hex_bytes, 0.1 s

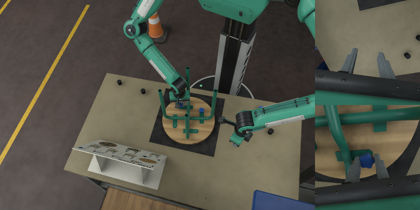R -26 1377 759, 0 100 -1, -100 0 -3, 28. L 232 1165 438, 0 100 1, 61 -1 79, 42. Base. Camera 1431, -10 87 48, 99 12 0

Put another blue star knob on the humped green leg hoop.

7FE80280E80080C796D4B8008008008008008009D1800800800
